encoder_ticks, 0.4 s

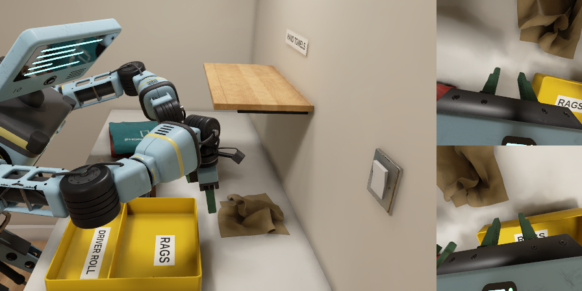R joints 134 32 -86 80 89 -93 -132, 634 -192 110, 16 1 -99, 0 -100 -1, 39. L joints 143 11 -102 87 90 -79 76, 587 7 89, 32 1 -95, 0 -100 -1, 39. Torso joints 278. Base. Camera 529 -1074 661, 12 91 -40, 99 -11 5
3570,2412,1068,2960,3065,991,549,39,3680,2177,889,3037,3077,1154,2908,39,278,0,0,2048

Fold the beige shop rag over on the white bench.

3536,2316,1042,2797,3073,1013,483,39,3624,2131,876,2897,3044,1188,2825,39,278,0,0,2048
